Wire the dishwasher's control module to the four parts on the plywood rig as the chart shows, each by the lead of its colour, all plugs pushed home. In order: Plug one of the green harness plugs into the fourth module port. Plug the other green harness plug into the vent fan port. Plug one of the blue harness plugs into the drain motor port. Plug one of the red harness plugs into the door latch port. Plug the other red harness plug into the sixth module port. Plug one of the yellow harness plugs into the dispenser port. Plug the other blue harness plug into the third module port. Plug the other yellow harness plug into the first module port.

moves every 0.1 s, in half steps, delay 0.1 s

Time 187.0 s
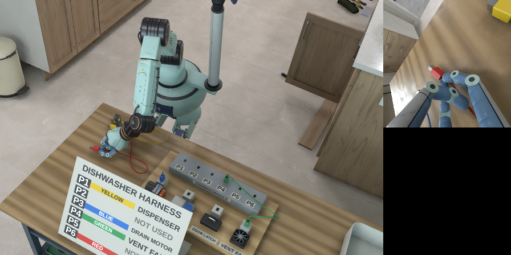C547 R436828522435576509575565490014t500528603i504496639m488499644e483725583

Rt500500499
Rt500500498
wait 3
R513464501493498500500
R529426501484498501500
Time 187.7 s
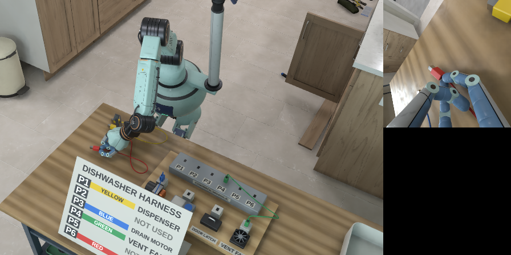C547 R436828522435576509575565490014t500528601i504496639m488499644e483725583

R544402506471502502500
R553396505459510502500
R563396503451514500500
R573404499448516497500
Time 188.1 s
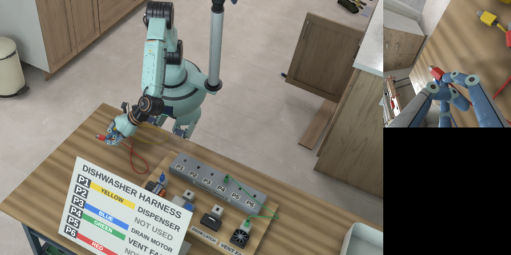C547 R444809523434575495574562475014t500528601i504496639m488499644e487714598

R584422490448516492500
R598438479445514487500
R605456472447514484500
R607468468447516479500
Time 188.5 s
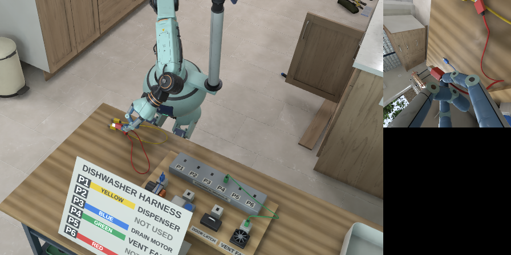C547 R463791520436572472572542445014t500528601i504496639m488499644e490706613

R608478461448518474500
R609484455449520471500
R606490450449522468500
R602496445452524464500
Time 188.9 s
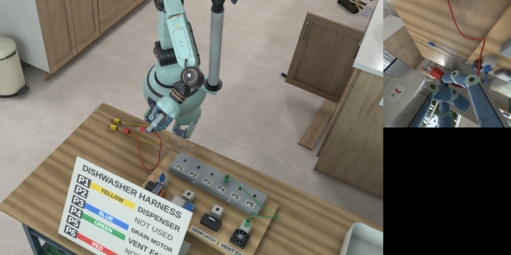C547 R487785511444568453567503425014t500528601i504496639m488499644e494705614

R599498436452526462500
R595500429451526460500
R590506425453526459500
R587508420455526458500
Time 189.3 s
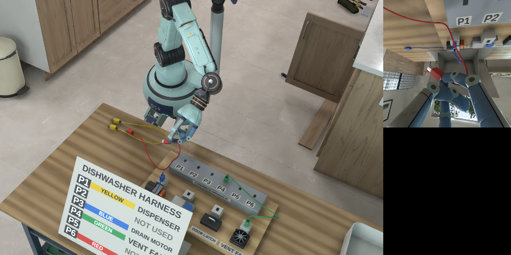C547 R509784498451562439546459421014t500528601i504496639m488499644e501709605

R583512415455526455500
R581514411456526457500
R580514412459524457500
R580516409459522457500
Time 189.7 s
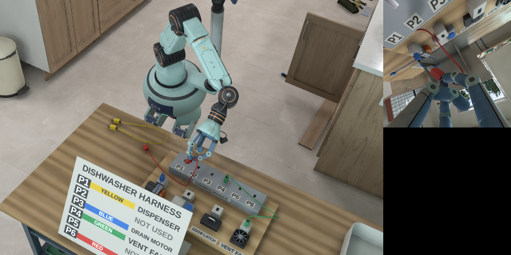C547 R527785480456556430511426434014t500528601i504496639m488499644e512718592

R576520407460518459500
R571526410465516463500
R560540422473512472500
R543554440483506485500
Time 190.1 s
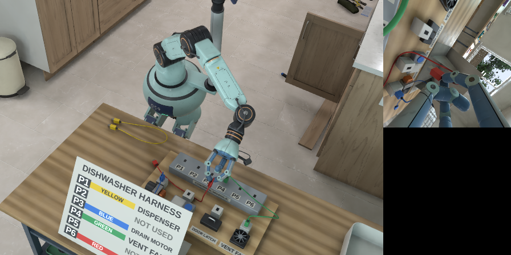C547 R544789460460548422477412458014t500528601i504496639m488499644e524734579

R523558465
R507552484500500500500
R500532496
hold
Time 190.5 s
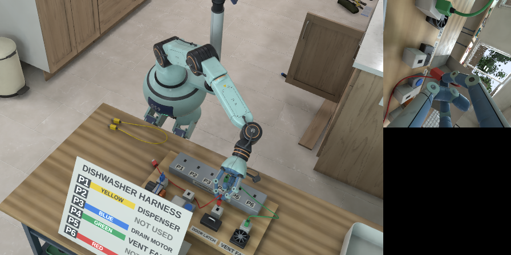C547 R550800452461546420470412464014t500528601i504496639m488499644e530746572

hold
hold
hold
hold
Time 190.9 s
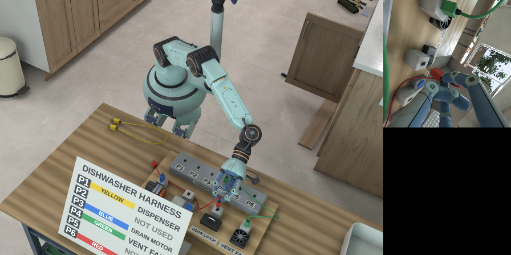C547 R550801452461546420470412464014t500528601i504496639m488499644e530747572

hold
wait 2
R500504500501502502500
R503510501503504501500
R503512501502504499500
